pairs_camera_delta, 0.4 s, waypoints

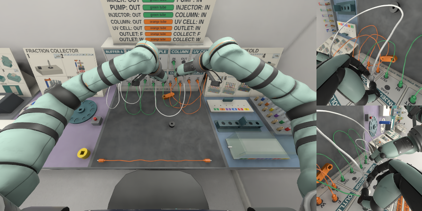R 109 -147 490, 8 -12 99, -99 7 9, 4, tips 16 25 91, 18 46 92, 5 38 52. L -9 -131 513, -30 -16 94, -91 -27 -33, 4, tips 15 -27 91, 15 -49 91, 6 -37 53. Base. Head 0 46. Camera 1392, 0 -62 -78

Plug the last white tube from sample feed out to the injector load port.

R: position x=-2 y=-1 z=+0 grip=-4 thumb thumb_x=+1 thumb_y=+6 thumb_z=-3 index index_x=-1 index_y=-8 index_z=-5 middle middle_x=+0 middle_y=+0 middle_z=+0 | L: position x=+2 y=+3 z=+7 rotation rx=+0.9 ry=+0.0 rz=+0.0 grip=-4 thumb thumb_x=+0 thumb_y=-7 thumb_z=-4 index index_x=+1 index_y=+7 index_z=-4 middle middle_x=+0 middle_y=+0 middle_z=+0 | base forward=+0 left=+0 turn_left=+0.0
